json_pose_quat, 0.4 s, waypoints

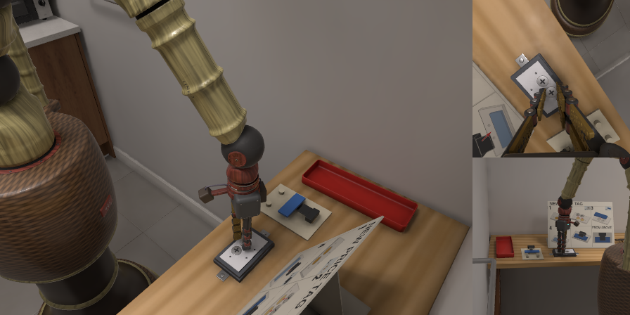R 587 -77 41, 1 0 -100, -36 93 0, 23. Camera 648 -595 729, -11 76 -64, 99 13 -2
{"arm": {"position": [0.587, -0.077, 0.041], "rotation": [0.003, -0.182, 0.983, 0.000], "gripper": 0.023}}

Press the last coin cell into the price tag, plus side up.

{"arm": {"position": [0.587, -0.077, 0.042], "gripper": 0.037}}
